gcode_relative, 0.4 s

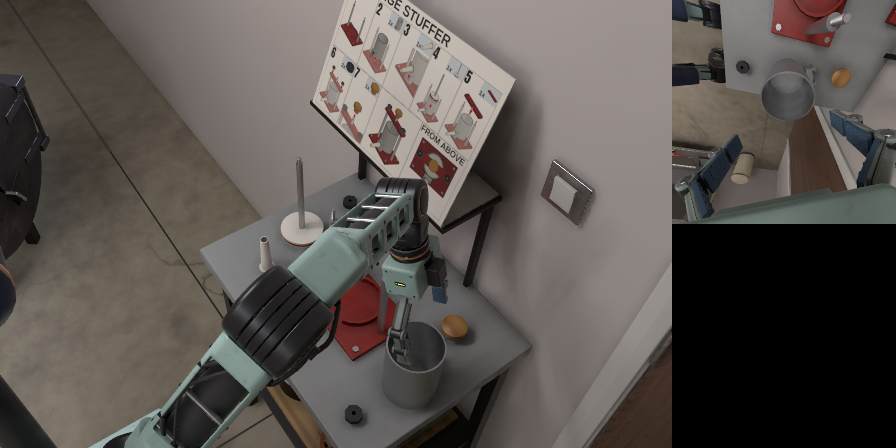R 535 16 225, 5 -29 -95, 88 46 -9, 138. Base. Camera 62 -400 1224, 37 53 -76, 83 -56 1

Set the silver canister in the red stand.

G91 G1 X-4.5 Y20.3 Z-7.1 A4.5 B-2.4 C-1.4 S138.0
